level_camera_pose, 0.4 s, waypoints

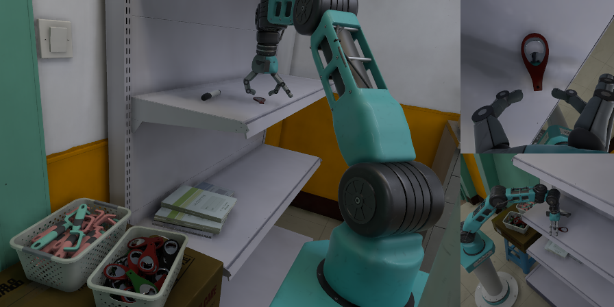R 117 179 1062, 4 99 12, 100 -5 3, 39, tips 0 -28 108, 19 86 109, 0 26 110, -19 86 109. Camera 1299, 3 34 94, 100 -10 0
R529545516504599512600495503039t500500500i500500500m500500500r500500500

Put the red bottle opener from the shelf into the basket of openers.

R530547517506599510600494503039r500501500
